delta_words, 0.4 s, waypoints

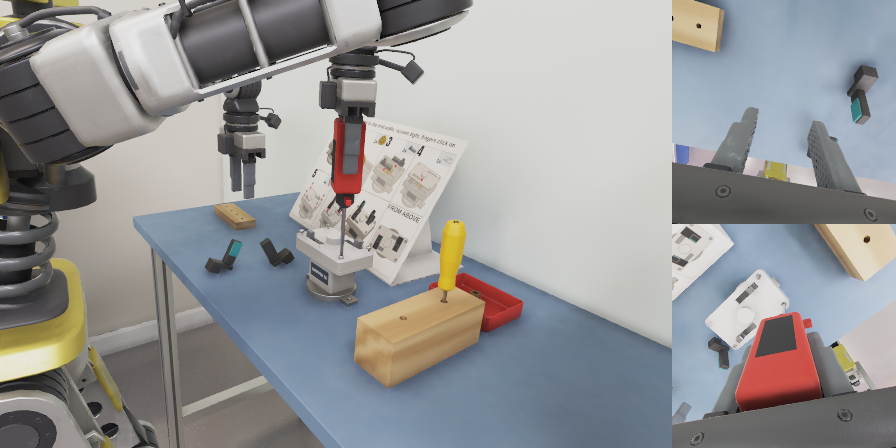R 25 153 685, 0 100 0, 15 0 -99, 42. L -176 275 918, 0 100 0, 60 0 -80, 46. Base. Camera 1256, 2 35 94, 100 -6 0

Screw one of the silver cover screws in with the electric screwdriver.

R left 23 up 22 away 32 tipaway 0 close 10 L right 0 tipaway 0
